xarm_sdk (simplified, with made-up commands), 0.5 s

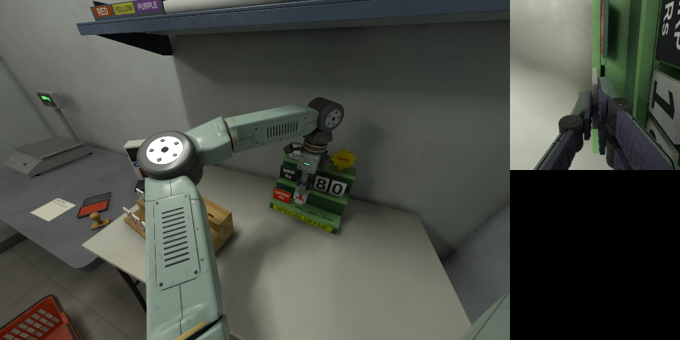R 557 -367 985, 4 4 -100, 56 -83 -1, 4. Base. Camera 236 -39 1353, 75 -36 -56, -43 -90 0
arm.set_servo_cartesian([557.4, -366.5, 985.0, -179.4, -3.1, 33.9])
arm.set_gripper_position(26)
base.move(0.0, 0.0, 0.0)

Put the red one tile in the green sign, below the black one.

arm.set_servo_cartesian([564.5, -374.9, 964.9, -180.0, -3.0, 33.9])
arm.set_gripper_position(0)
base.move(0.0, 0.1, 0.0)
